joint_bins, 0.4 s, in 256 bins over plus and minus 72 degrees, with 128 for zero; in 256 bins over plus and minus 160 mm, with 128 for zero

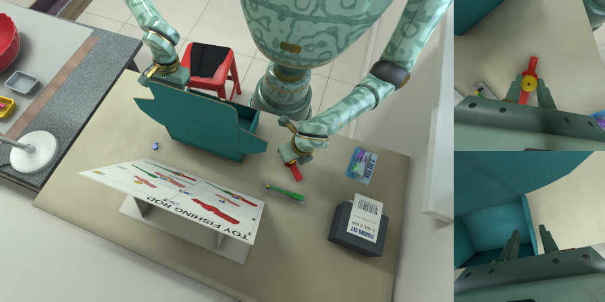R joints 22 62 -48 124 73 -93 81, 342 -297 918, 18 1 -98, 0 -100 -1, 40. L joints 15 8 -32 91 62 -121 -61, 358 105 817, -9 -10 -99, -70 71 -1, 30. Torso joints 438. Base. Camera 710 58 1581, -36 -18 -92, -37 93 -4

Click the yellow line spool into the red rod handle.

128 128 128 128 128 128 128 92 128 128 127 125 125 133 125 0 128 128 128 128
